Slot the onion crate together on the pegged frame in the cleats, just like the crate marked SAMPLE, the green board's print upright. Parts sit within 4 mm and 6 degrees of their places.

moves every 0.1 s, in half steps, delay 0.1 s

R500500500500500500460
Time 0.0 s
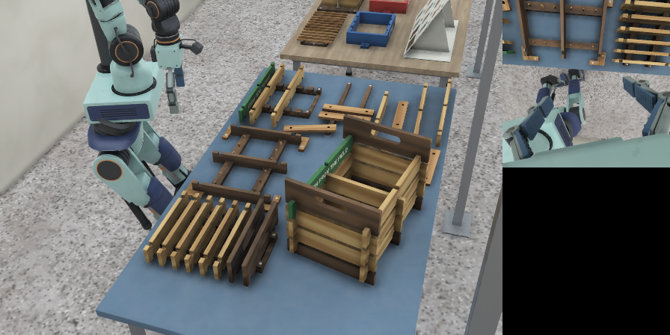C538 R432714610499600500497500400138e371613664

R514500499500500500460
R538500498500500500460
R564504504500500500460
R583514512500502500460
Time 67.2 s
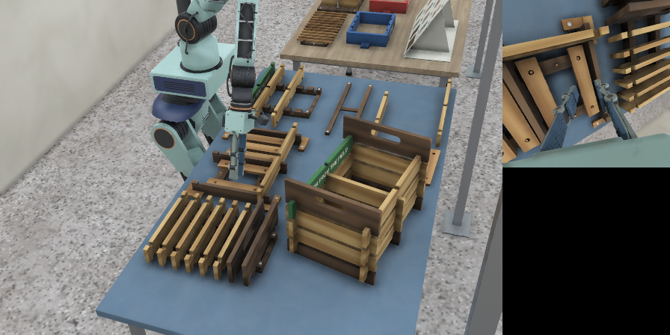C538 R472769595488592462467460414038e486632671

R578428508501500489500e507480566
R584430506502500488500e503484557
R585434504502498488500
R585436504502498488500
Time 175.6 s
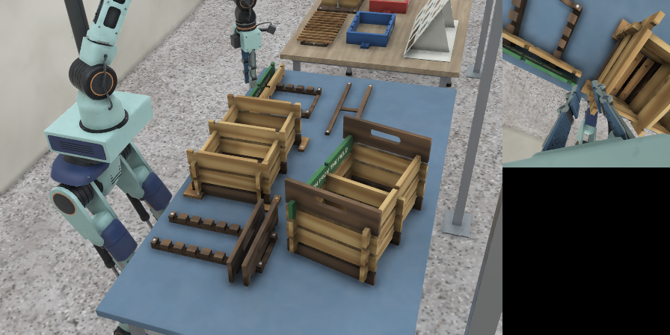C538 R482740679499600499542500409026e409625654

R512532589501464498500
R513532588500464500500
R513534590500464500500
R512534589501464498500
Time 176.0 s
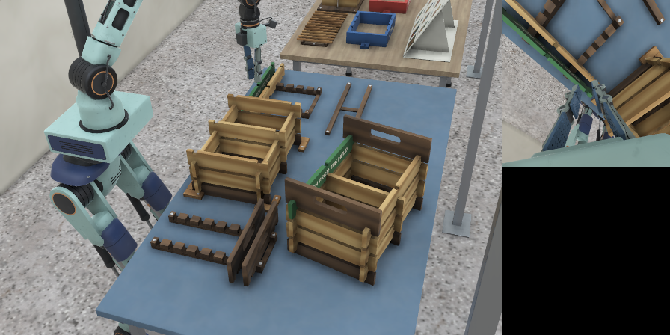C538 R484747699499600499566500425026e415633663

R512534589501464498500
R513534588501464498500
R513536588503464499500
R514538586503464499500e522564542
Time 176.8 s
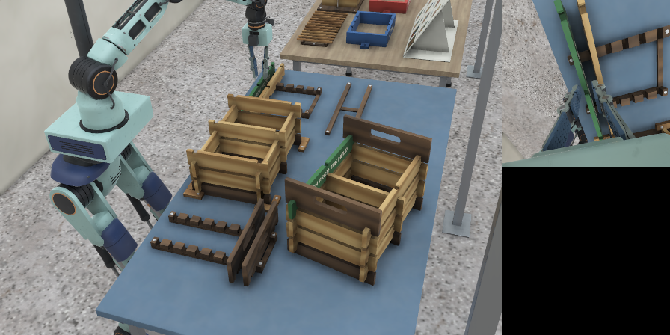C538 R489764733500600499593500464026e426658681

hold
hold
hold
hold
R493506501
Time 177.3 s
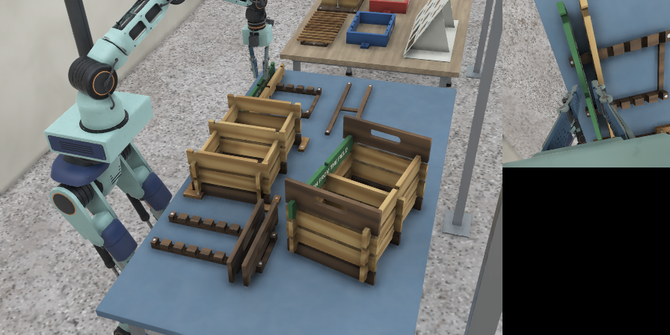C538 R489765733500600499594500465026e426660682

R489516503
R492532502
R497546501
R500544500
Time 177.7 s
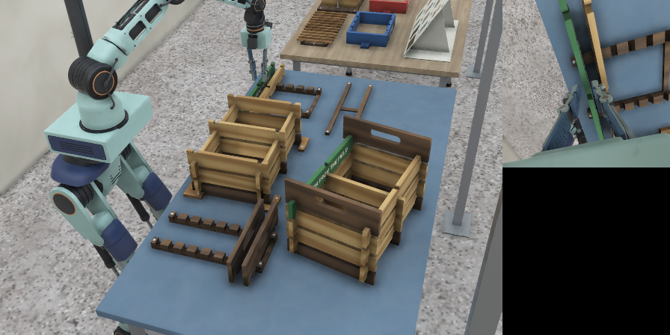C538 R487768733500600499593500464026e426661682

R500534500
R500518500
hold
hold
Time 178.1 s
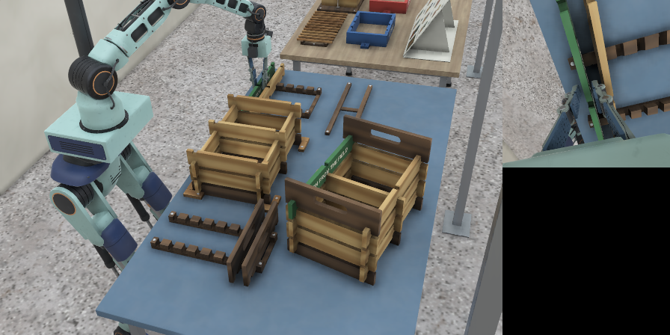C538 R487776733500600499593500464026e427664684

hold
R500500500502500501474
hold
hold
hold
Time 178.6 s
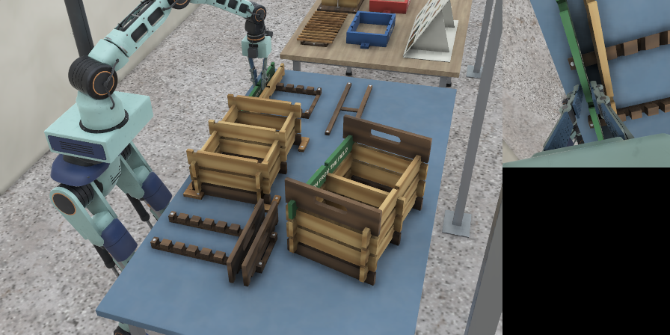C538 R487776733499600500593500464014e428664683

R500500500
hold
R500488500
R500464500
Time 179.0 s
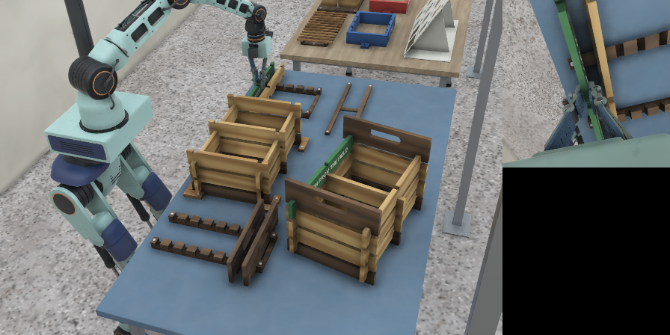C538 R487776733499600500593501464011e428664683

R497436494
R494416483498502499500
R492406470
R488404461
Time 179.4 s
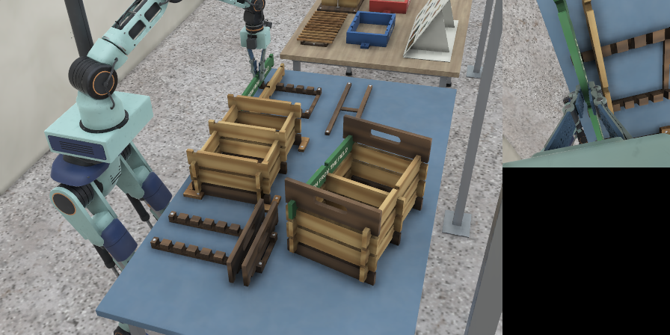C538 R487764732500600500593500464011e425656680

R488404456
R486404455
R485404457e467444465
R485404457499500502500e467450465
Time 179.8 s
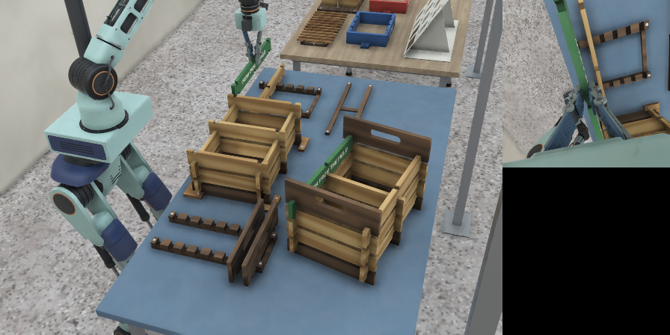C538 R484742723501600500593500464011e419641671

R484404459e469454462
R486406455e470458460
R483416445e466456455
R477434427e461454448
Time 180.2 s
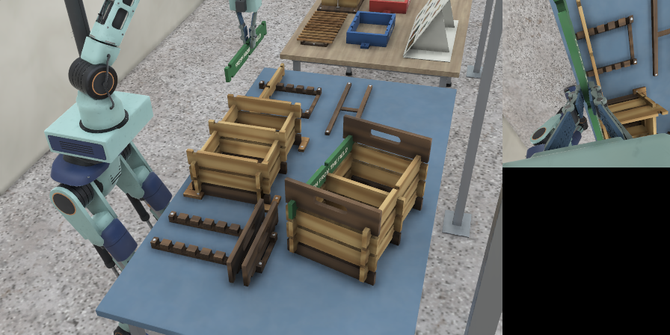C538 R481721713500600500593500464011e411630663

R473456414e458456444
R469478404e456460443
R468492402499500502500e456466443
R468496397e455470445
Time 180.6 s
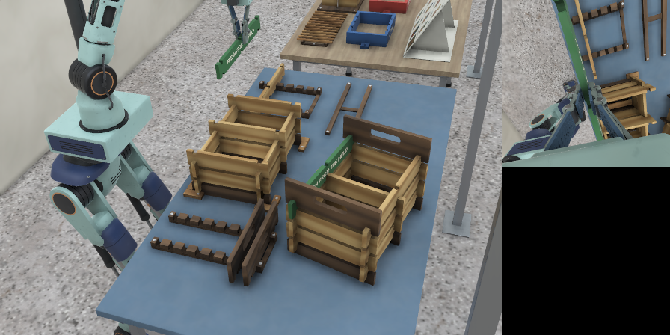C538 R475711695501600500593500464011e401620650

R467498399
R466498401
R469504400
R468516402
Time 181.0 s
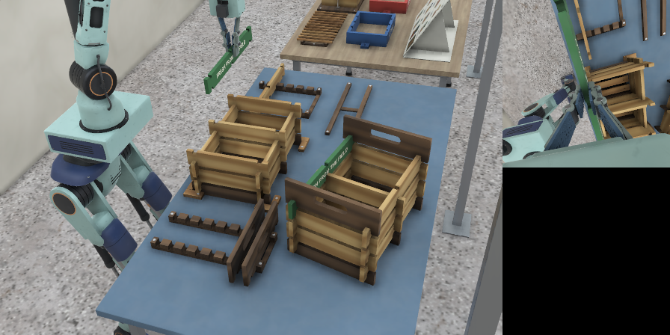C538 R468710673501600501593500464011e391614638

R470532407
R469546412499500502500
R473554418
R475560419
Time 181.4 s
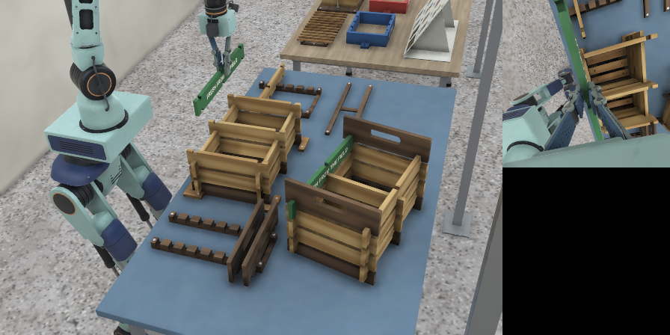C538 R461717652500600501593500464011e383612630

R478566433
R485572457
R493558480
R498526492
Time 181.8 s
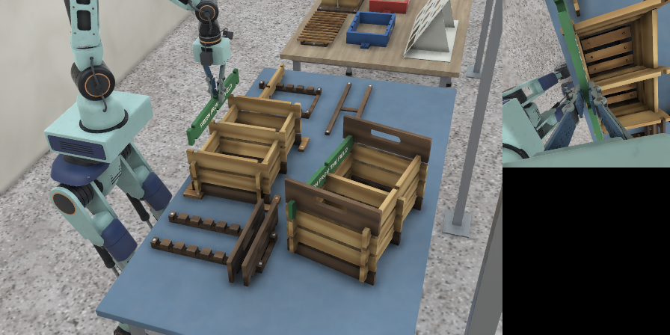C538 R457732637500600501593501464011e385612628

hold
hold
hold
R500500500
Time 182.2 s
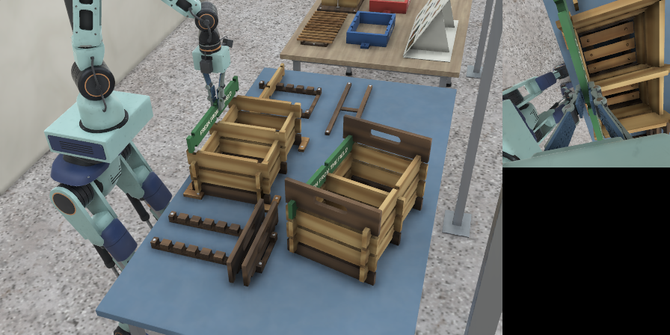C538 R457735636500600500593500464011e386612629

R501504498499498502500
R501512498
R500520500
R498522499
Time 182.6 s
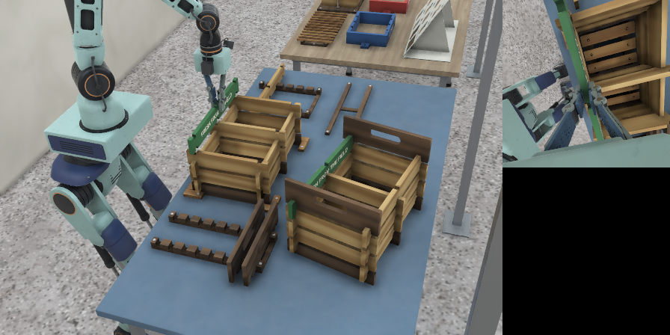C538 R457737636499600500594501465011e388612630

R500520500
R500518500
R498516499
R500510500
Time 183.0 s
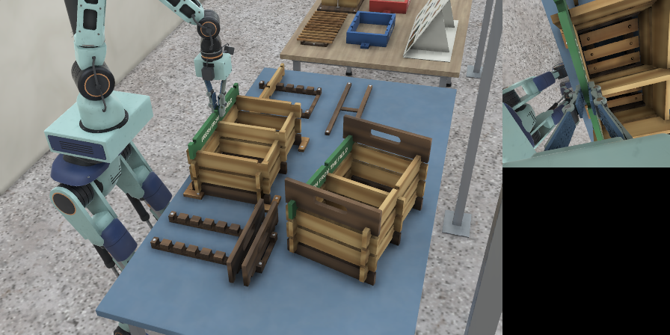C538 R457742636499600500593501465011e391613631

hold
R500500500
hold
R500500500500500500515
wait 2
